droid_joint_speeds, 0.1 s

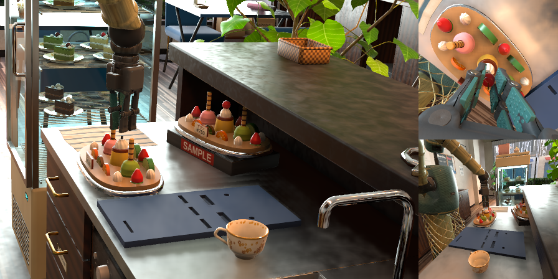R joints 135 19 41 118 -57 -49 27, 614 -34 137, 0 -1 -100, 65 -76 1, 19. Torso joints 582. Base. Camera 466 -1686 657, 21 93 -31, 98 -19 8

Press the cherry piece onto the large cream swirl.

[0.01, 0.00, 0.00, 0.01, 0.00, 0.00, 0.01, 0.92, 0.000, 0.000, 0.000, 0.00]
